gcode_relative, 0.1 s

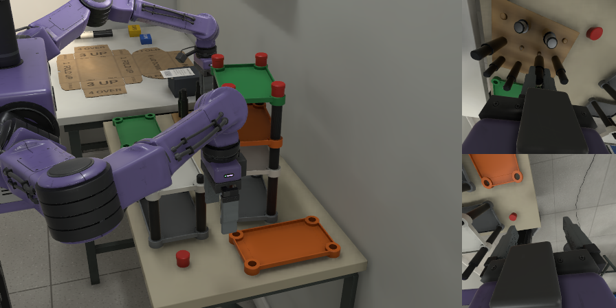R 401 -300 220, 0 0 -100, 0 -100 0, 94. L 595 449 144, 0 0 -100, 7 -100 0, 17. Base. Camera 137 -1114 821, 29 83 -49, 95 -32 1

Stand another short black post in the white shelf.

T2 G91 G1 X-1.9 Y-2.9 Z17.5 A0.0 B-0.2 C0.5 S0.0
